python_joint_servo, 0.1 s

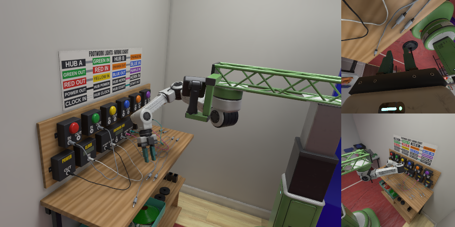R joints 38 98 -110 111 -64 64 94, 644 158 132, -35 23 -91, -55 -84 0, 30. Torso joints 414. Base. Camera 210 1095 753, 32 -89 -33, -92 -37 9
arm.servo_j([0.664, 1.702, -1.926, 1.943, -1.112, 1.119, 1.645])
arm.gripper.move(0.030)
torso.move(0.414)
base.move(0.000, 0.000, 0.000)

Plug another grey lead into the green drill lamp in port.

arm.servo_j([0.811, 1.726, -2.020, 2.090, -1.230, 0.854, 2.053])
